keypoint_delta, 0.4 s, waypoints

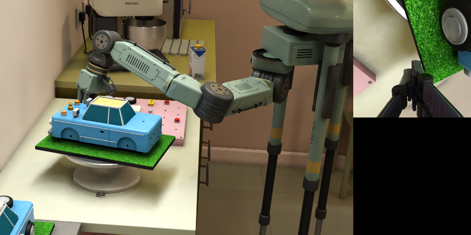R -260 697 1650, -32 94 -14, -55 -30 -78, 0. Base. Camera 1662, 2 38 92, 100 -5 0

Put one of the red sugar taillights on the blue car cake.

R537483532532511529484494486 B500500500
